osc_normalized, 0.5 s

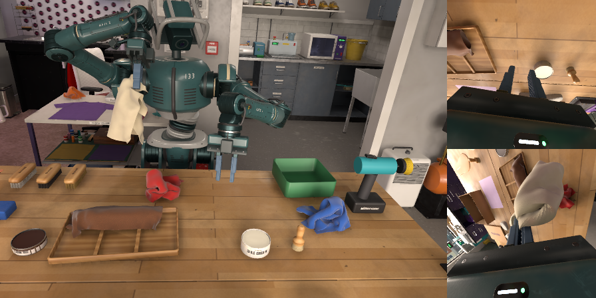R 437 -74 371, 50 -1 -86, -86 0 -50, 3. L 592 196 158, 25 -4 -97, 18 98 0, 29. Base. Camera 1351 141 604, -90 5 -43, 3 100 6

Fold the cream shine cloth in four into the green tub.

[0.000, 0.000, 0.000, 0.000, 0.000, 0.000, 1.00, 0.000, 0.000, 0.000, 0.000, 0.000, 0.000, 0.48, -0.002, 0.515, 0.000]
